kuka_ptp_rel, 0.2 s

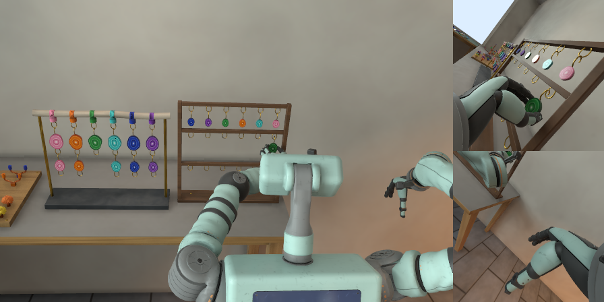R joints 80 148 -37 132 144 -68 43, 386 -359 1024, 0 0 -100, 100 0 0, 81, tips 13 -10 103, 18 89 104, 3 90 105. L joints 126 10 -93 59 75 -139 -121, 706 -51 1035, 100 -1 0, -1 -99 -10, 26, tips 13 -19 104, 18 -57 106, 3 -58 105. Torso joints 95. Base. Camera -585 250 1707, 88 -10 -47, -8 -100 6

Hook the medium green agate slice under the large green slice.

L: PTP_REL {A1 -0.32, A2 0.91, A3 1.17, A4 3.16, A5 2.77, A6 -4.87, A7 3.70}
L: GRIP(11.5)
